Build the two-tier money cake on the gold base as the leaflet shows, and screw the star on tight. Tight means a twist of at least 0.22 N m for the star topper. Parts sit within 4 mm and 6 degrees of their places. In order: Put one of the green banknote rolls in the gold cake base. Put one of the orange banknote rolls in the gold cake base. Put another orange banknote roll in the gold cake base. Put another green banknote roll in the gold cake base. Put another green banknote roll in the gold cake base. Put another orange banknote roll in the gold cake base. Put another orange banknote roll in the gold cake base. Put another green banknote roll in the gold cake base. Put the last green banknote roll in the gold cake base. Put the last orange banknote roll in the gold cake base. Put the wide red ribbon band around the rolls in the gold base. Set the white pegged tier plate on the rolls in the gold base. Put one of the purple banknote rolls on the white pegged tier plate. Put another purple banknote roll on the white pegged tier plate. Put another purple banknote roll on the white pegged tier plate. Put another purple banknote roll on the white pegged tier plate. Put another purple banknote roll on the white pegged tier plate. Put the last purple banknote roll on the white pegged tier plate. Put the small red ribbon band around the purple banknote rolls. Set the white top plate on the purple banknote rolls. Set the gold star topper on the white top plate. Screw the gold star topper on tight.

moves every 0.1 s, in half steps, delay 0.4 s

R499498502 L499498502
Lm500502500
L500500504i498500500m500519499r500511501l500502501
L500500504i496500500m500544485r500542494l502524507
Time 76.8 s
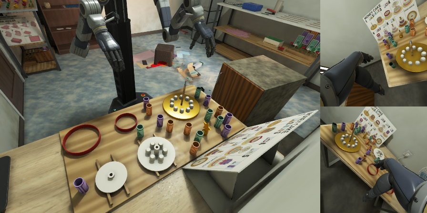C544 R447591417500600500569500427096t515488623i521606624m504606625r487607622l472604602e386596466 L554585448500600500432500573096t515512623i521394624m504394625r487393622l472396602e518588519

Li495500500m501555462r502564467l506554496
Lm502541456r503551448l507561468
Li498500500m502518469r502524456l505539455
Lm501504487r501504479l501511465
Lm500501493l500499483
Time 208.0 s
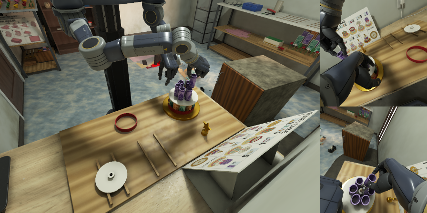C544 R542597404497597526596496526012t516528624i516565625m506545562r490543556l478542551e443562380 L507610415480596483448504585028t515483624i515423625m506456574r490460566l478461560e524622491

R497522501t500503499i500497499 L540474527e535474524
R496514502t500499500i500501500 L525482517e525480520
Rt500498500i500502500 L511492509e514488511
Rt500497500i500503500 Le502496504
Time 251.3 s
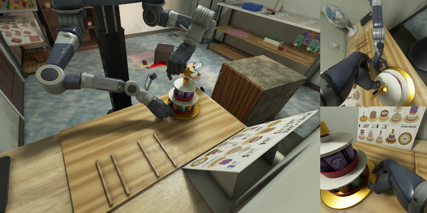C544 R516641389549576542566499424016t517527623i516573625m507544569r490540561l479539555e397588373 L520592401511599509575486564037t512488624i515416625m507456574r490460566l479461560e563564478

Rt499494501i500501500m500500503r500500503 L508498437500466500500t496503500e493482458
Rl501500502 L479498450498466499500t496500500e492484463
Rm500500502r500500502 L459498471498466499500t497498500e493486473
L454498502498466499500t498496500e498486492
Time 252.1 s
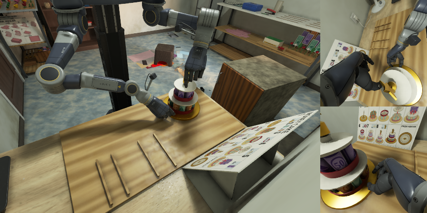C544 R516641389549576542566500425020t517524624i516573625m506544571r490541563l479540557e397587374 L531592389505599513532486594043t513494624i515416625m507456574r490460566l479461560e562560476

L563500527500466500500t501503500e506496544
Ri499501500 L568500497500466500500
L559500473500466500500t497504500
L535500454500466500500
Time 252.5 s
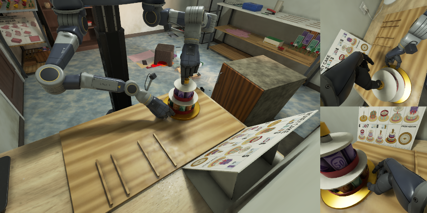C544 R516641389549576542566500425020t517524624i516574625m506544572r490541564l479539558e397588373 L527592397502599514507486599036t515487624i515416625m507456574r490460566l479461560e564558483

L509498447500466500500t496499500
L478498459500470500500t498496500
L455498477498476499500e489482456
L446500507498486499500t502495500e493484477
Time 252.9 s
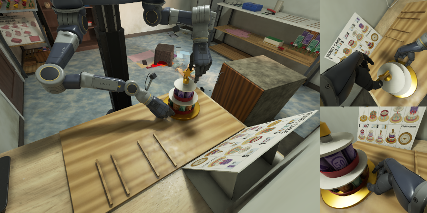C544 R516641389549576542566500424021t517523624i516574625m506544573r490541565l479539558e397587373 L540592398498599513481486597042t518493624i515416625m507456574r490460566l479461560e565557488

L450500533t503497500e501494503
L473500552t503499500e507502527
L501500559t503502501e510502548
L529500548t502504501
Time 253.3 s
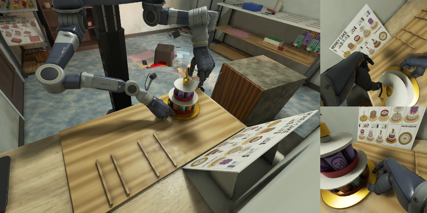C544 R516641389549576542566500425022t517522624i516574625m506544573r490541565l479539558e398587373 L538592389495599512460486590041t512492624i515416625m507456574r490460566l479461560e563554477

L551500529
L556500497t497504500
L548500471
L523500451t495500499
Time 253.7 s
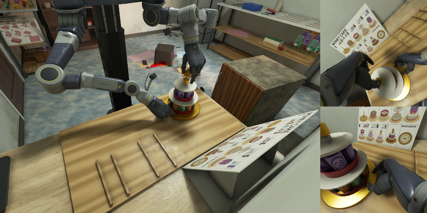C544 R516641389549576542566500425022t517522624i516574625m506544573r490541565l479539558e397587373 L532592398494599512458487590036t516487624i515416625m507456574r490460566l479461560e564553483

L497500444t496497499
L469500455e489484449
L447498475t500495500e490484459
L443498505t502496500
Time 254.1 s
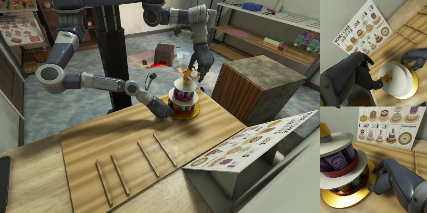C544 R516641389549576542566500425022t517523624i516574625m506544573r490541565l479539558e397587373 L543592399494599512458486590043t517494625i515416625m507456574r490460566l479461560e565555487

L450500533t504497501
L474500550t504500501
L502500558t504502500
L531500549t502504500
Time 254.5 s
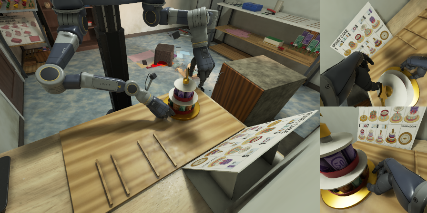C544 R516641389549576542566500425022t517522624i516574625m506544573r490541565l479539558e397587373 L540593390494599513458486590042t511493624i515416625m507456574r490460566l479461560e563553477

L551500529t500504500e508506549
L553500497t498504500e501498517
L548500471t496503500
L526500450
